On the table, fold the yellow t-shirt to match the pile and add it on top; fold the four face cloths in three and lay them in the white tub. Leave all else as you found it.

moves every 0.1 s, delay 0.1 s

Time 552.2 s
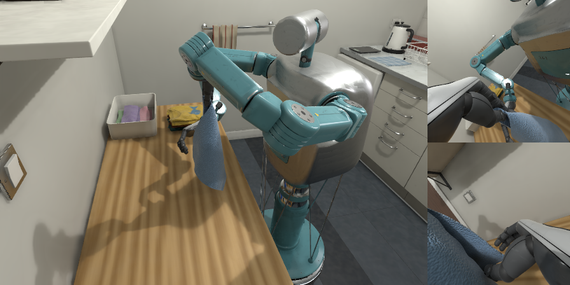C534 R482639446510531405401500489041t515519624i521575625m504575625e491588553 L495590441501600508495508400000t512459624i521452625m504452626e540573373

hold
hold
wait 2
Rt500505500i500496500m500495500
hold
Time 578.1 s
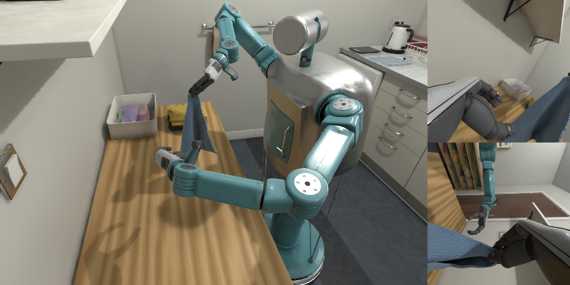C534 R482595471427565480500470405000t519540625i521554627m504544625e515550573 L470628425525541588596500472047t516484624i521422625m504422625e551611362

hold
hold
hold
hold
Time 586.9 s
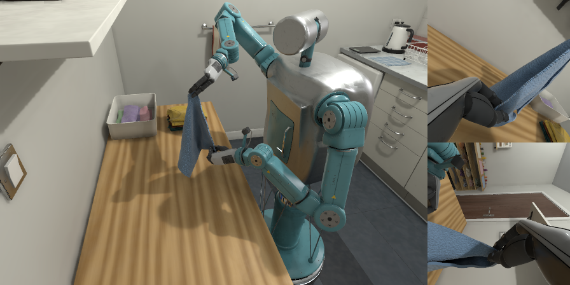C534 R482595471427565480500470405000t519540625i521554627m504544625e515550573 L499651463468527591587470539000t516462625i521449626m504449625e592665395

R496504506499504497500 L497499494493502500500
R493506509497507494500 L495497491490502500500
R491507512496509493500 L495496489488503500500
R491507512496509493500 L495495488486504501500
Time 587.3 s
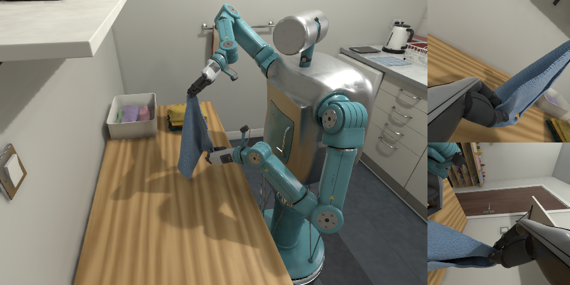C534 R480597474429569483491468406000t519540625i521554627m504544625e515551575 L498651460470537588588474540000t516462625i521449626m504449625e588663392

R492508511496509492500 L495494487485504501500
R492508511496509492500 L495493487486503501500
R492508510496510493500e500501502 L494492488486503501500
R493508509497510493500 L494491489486504501500
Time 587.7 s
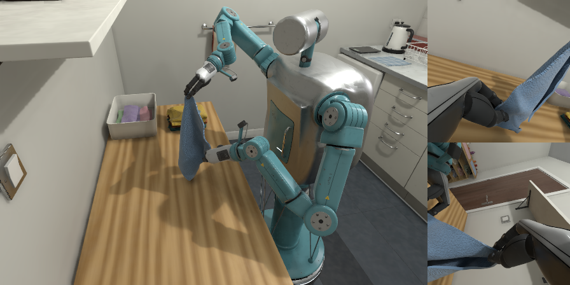C534 R476601479436576488474464410000t519540625i521554626m504544625e514554577 L496649454474554580590485540000t516462625i521449626m504449625e579659385

R494507508497509493500 L495490488486504501500
R494507508496509492500 L495489487486503501500
R494507507496510492500 L494488488486503501500
R494507506496510492500 L494487488486504500500e476481489
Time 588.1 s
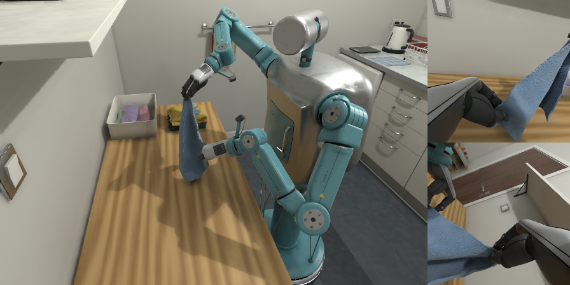C534 R474604483443582492458463417000t519540625i521553626m504544625e514555578 L494645448477570568593494537000t516462625i521449626m504449625e570653381

R495506505496509493500 L495486488486504500500e477479490
R495506505496509493500 L495485489485503501500
R496506505496510493500 L495484489486503501500
R496506503496510492500 L495483489486504501500
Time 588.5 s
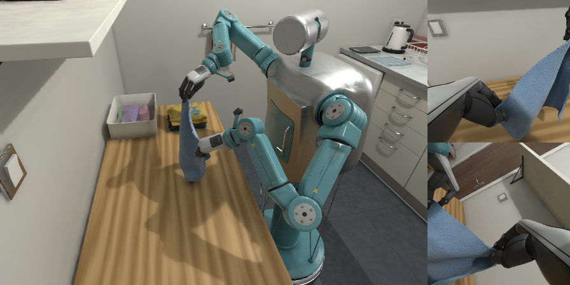C534 R472608485451587494443463426000t518540625i521553626m504544625e513556577 L491639443479583553594503533000t516462625i521449626m504449625e561645377

R496505502497509492500 L494482489486504501500
R497504501497509493500 L494481489486503501500
R498504500496510493500 L495480489486503501500
R498504499496510492500 L495480489486504501500
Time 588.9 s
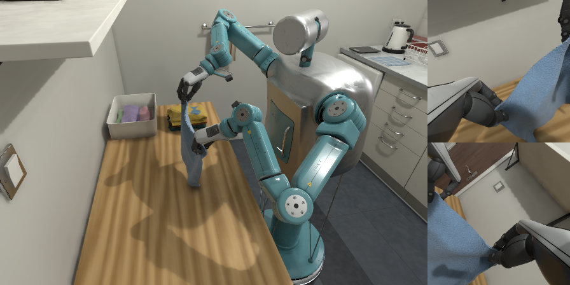C534 R471610486461592496429467437000t518540625i522553626m504544625e511556575 L489632437480591535596510527000t516461625i521449626m504449625e552636375

R498503499496509492500 L495479489486504501500
R498502498496509493500 L495478489486503500500
R498502498496509493500e498495491 L495476489486503501500e486467493
R499502496496509493500 L495475488486504501500e489458489
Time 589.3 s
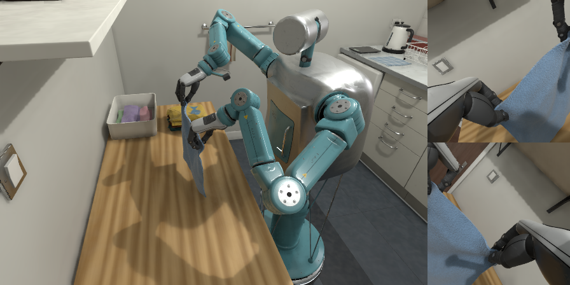C534 R471611485471596495418472450000t518540625i522553626m504544625e509556572 L487623432481597517597516519000t516461625i521449626m504449625e545626375

R500501494496509493500 L495475488486504501500e493456488
R501501494497508494500 L496480491489502501500e496465491
R500500496498506496500 L498486494493502501500e498477495
L499493497497501500500e499489498
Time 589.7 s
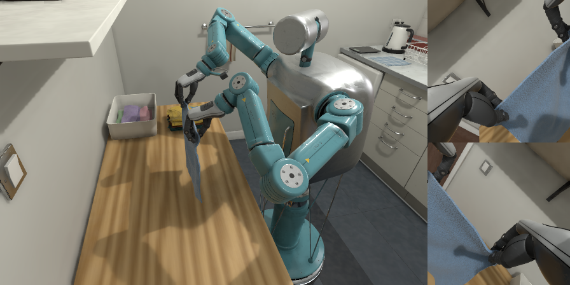C534 R471612483479598493410478462000t517540625i522553626m504544625e508554568 L485614427480598500597520511000t516461625i521449626m504449625e541609370

hold
hold
hold
hold
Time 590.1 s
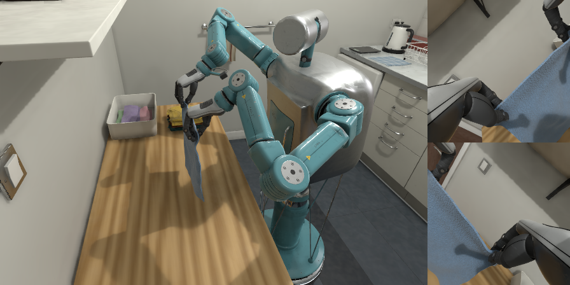C534 R471612482480598492410479463000t517540625i522553626m504544625e508554567 L485612426480598498597520510000t516461625i521449626m504449625e541606370

hold
hold
hold
R500500500500500499500
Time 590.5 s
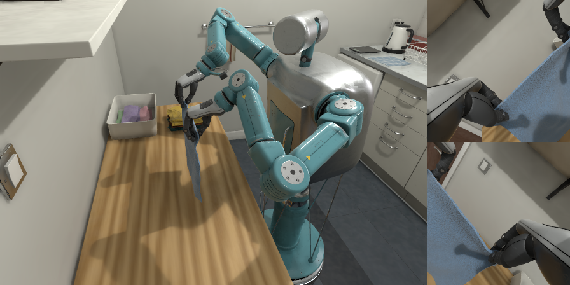C534 R471612482480598492410479463000t517540625i522553626m504544625e508554567 L485612426480598498597520510000t516461625i521449626m504449625e541606370

hold
hold
hold
hold
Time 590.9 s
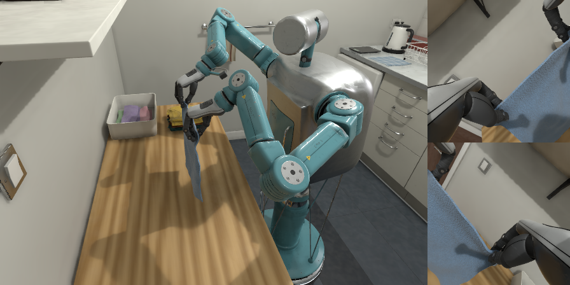C534 R471612482481598492409479463000t517540625i522553626m504544625e508554567 L485612426480598499597520510000t516461625i521449626m504449625e541606370

hold
hold
hold
R500503501501500499500 L500504500500500499500
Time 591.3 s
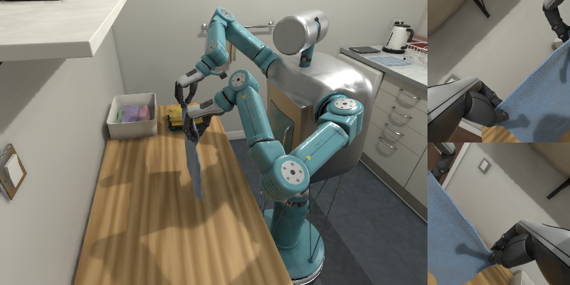C534 R471612482481598492409479463000t517540625i522553626m504544625e508554567 L485612426480598499597520510000t516461625i521449626m504449625e541606370

R501507501501500498500 L501509500500500498500
R501511501501500497500 L501514500500500497500
R500513500501500496500 L501517500500500496500
R500514500502501496500 L500518499500500496500
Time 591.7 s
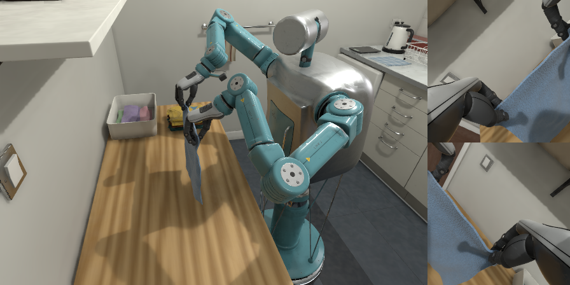C534 R471615483484598494409483462000t517540625i522553626m504544625e507555567 L485617426483599498598517510000t516461625i521449626m504449625e541608370

R500514500502501496500 L499518499500500496500
R499514500502500495500 L499517499500500496500
R497514500502500495500 L498516500501500496500
R494515499502500496500 L494516499501500495500
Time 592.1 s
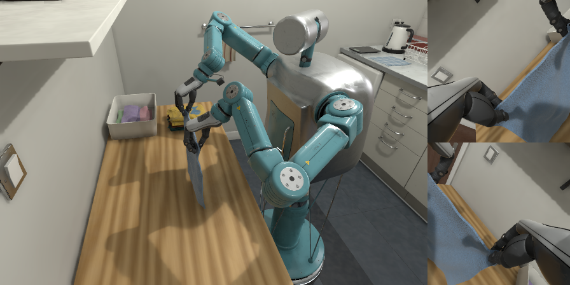C534 R471621483491599496408490463000t517540625i522553626m504544625e505557565 L485624426489599499599511510000t516461625i521449626m504449625e542611370

R490515498502500496500 L490515497500500495500
R487514497501500496500e495503491 L488513496500500496500
R486512497501500497500e495504493 L487512497501500497500
R486510497501500498500e494506492 L486510496501500498500
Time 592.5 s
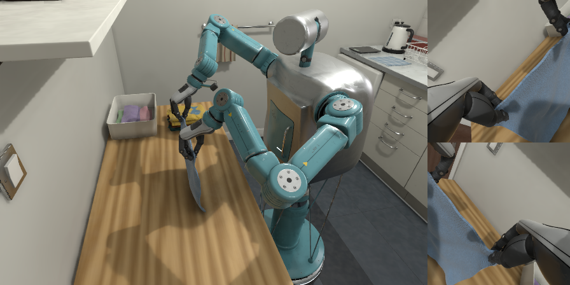C534 R467628482497600499407496462000t517540625i522553626m504544625e502559562 L481631425496600499599504510000t516461625i521449626m504449625e542614371

R485509497501500498500 L485509496
R485509496 L484509496500500499500
R484509496500500499500 L484509496
R484509496 L484508495500500499500
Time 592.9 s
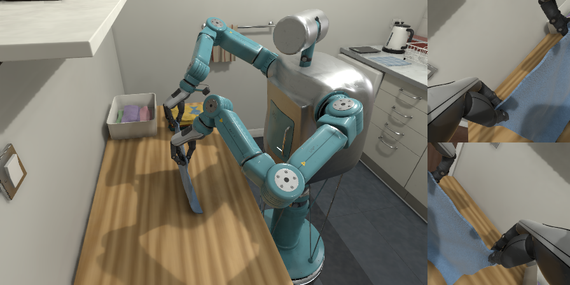C534 R461632480499600500407499462000t517540625i522553626m504544625e500562559 L475635424499600500599501510000t516461625i521449626m504449625e541615372

R485509497501500499500 L485509496
R485510497 L485510496
R485511496 L485511496500500500500
R484512496 L484511496
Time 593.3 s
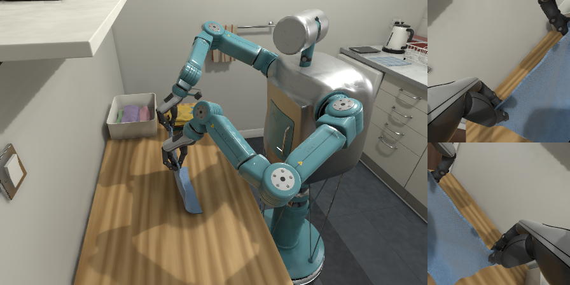C534 R454636479501600501407501462000t517540625i522553626m504544625e497566556 L468639422500600500599500510000t516461625i521449626m504449625e540616374

R484512496 L484512495
R485512497e496506491 L485512496
R487513497 L487513497
R490514498 L490514497
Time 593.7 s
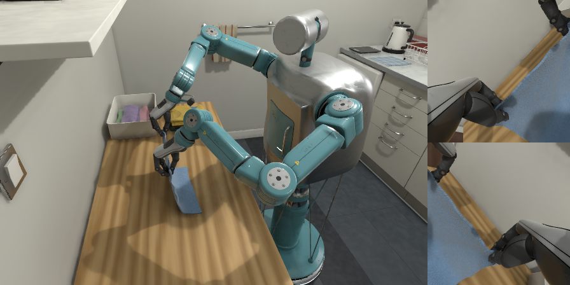C534 R448641477501600501407501462000t517540625i522553626m504544625e495569552 L461644421500600500599500510000t516461625i521449626m504449625e539617377

R493514499 L493514498
R498515500499500502500 L498515499500500502500
R502516501498500504500 L502516500500500504500
R506515502498500505500 L506515501500500505500
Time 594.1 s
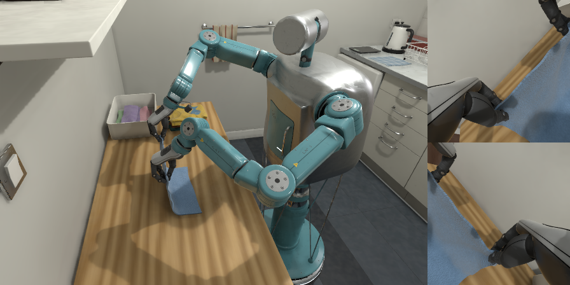C534 R445648476499600500407499462000t517540625i522553626m504544625e494573550 L459651420498600500599502510000t516461625i521449626m504449625e539620378

R509513503498501505500 L509513502499500506500e512508491
R513511504498501505500 L513511503499500506500
R515509504498500505500 L515508503500500505500
R509504503 L510504502
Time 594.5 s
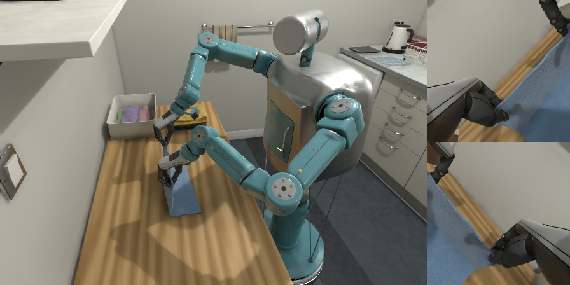C534 R450653477491600497408491463000t517540625i522553626m504544625e493577553 L463656421490599499599510510000t516461625i521449626m504449625e544624374

R503501501 L504502500500500501500
hold
L500500500
hold
R501501501 L501500500
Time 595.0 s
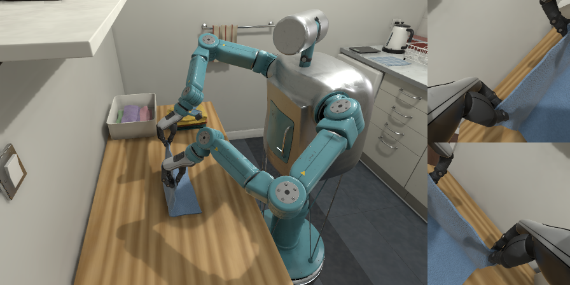C534 R451654478490599496408489463000t517540625i522553626m504544625e493578554 L465657421488599499599512510000t516461625i521449626m504449625e546626373

R508503502499500502500e501499504 L508503502500500502500
R514506503498500505500 L515506504499500504500
R517507504498500505500 L517508504499501504500
R516509504498500504500 L516509503500500504500
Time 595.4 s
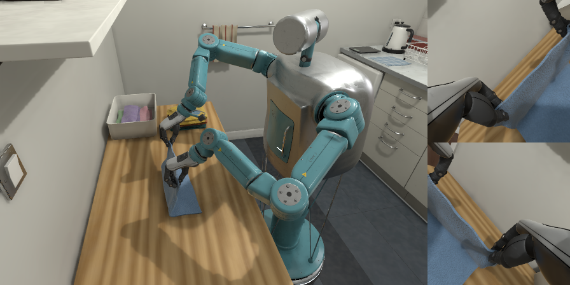C534 R454655478486599494408485463000t517540625i522553626m504544625e493578556 L468658422485599498598515510000t516461625i521449626m504449625e548627372

R514510504499500503500 L515511503500500504500
R514511504499500503500 L515512503500500503500
R514512504499500503500 L514512504500500503500
R514513504499500502500 L513512504499500503500
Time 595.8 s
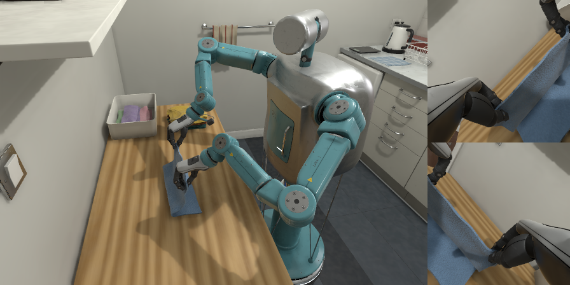C534 R460659480481598492409479463000t517540625i522553626m504545625e493583558 L475662424480598498597520510000t516461625i521449626m504449625e554631370

R513513503499500502500e499510500 L513512503499500503500
R513513503499500502500e499510499 L513513503500500502500
R514514504500500501500e499510499 L513513503
R513513504e499509499 L513513503500500499500
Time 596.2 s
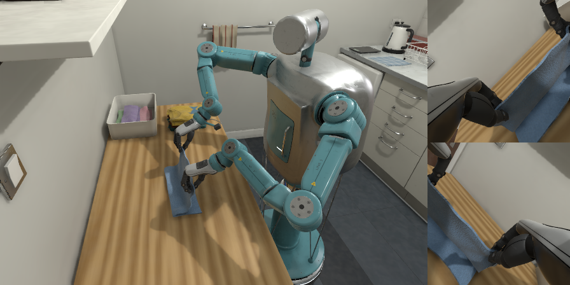C534 R466665481478597491410476464000t517540625i522553626m504545625e493588559 L480668425476597497597524510000t516461625i521449626m504449625e559635369

R511513503502500497500e499507499 L511513503500500497500
R507512502502500495500e500508501 L507512501500500495500
R498509500503500492500e500505502 L499509499501500491500
R491506498505500489500e499498498 L491505498502500488500
